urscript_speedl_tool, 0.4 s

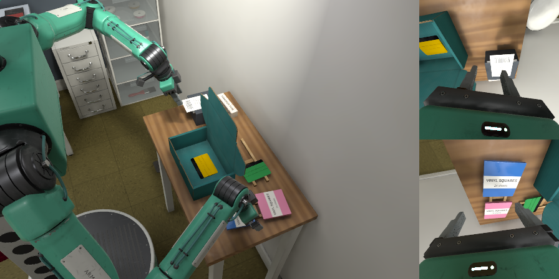R 133 953 512, 33 91 24, -46 -7 89, 110. L -109 895 972, 36 93 8, -10 -5 99, 51. Base. Camera 1065, 1 76 64, 100 -1 0

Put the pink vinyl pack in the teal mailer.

speedl(in_tool([-0.175, 0.035, 0.142, 0.27, 0.32, 0.43]), a=5) # right
rq_move(0) # right
speedl(in_tool([-0.127, 0.067, 0.033, 0.23, 0.12, 0.67]), a=5) # left
rq_move(136) # left
set_base([0.000, 0.000, 0.000])
